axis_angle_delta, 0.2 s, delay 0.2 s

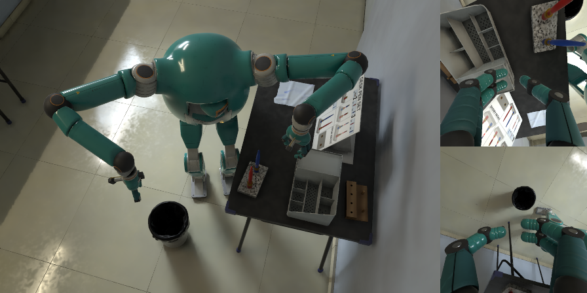R 425 -303 846, 0 0 -100, -99 -13 0, 21, tips 0 -20 129, 12 19 130, -12 18 130. L 370 311 953, 0 0 -100, -67 -74 0, 20, tips 0 19 145, 12 -18 147, -12 -18 147. Base. Camera 1070 -5 2178, -52 3 -85, 9 100 -2

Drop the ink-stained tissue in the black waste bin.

right position: 0.0 0.0 0.0; thumb: 0.0 0.0 0.0; index: 0.0 0.0 0.0; middle: 0.0 0.0 0.0
left position: -0.7 1.5 -1.3; rotation: -0.01 0.00 1.00 12.5; gripper: 2.0; thumb: 0.0 0.0 0.0; index: 0.0 -0.1 -0.1; middle: 0.0 0.1 -0.1
base: 0.0 0.0 0.0
